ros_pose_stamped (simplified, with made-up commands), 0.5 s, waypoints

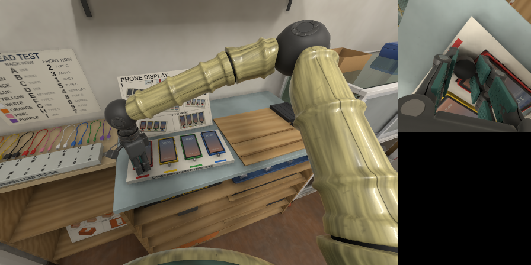R 516 223 902, 0 0 -100, 79 61 0, 30. Base. Camera 135 0 1390, 76 1 -65, 1 -100 0
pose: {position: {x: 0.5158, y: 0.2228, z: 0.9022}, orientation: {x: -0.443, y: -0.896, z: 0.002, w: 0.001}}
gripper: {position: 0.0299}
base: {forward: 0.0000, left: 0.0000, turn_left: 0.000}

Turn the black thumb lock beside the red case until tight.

pose: {position: {x: 0.5160, y: 0.2238, z: 0.9031}, orientation: {x: -0.844, y: -0.537, z: -0.002, w: -0.001}}
gripper: {position: 0.0254}
base: {forward: -0.0001, left: 0.0000, turn_left: 0.000}
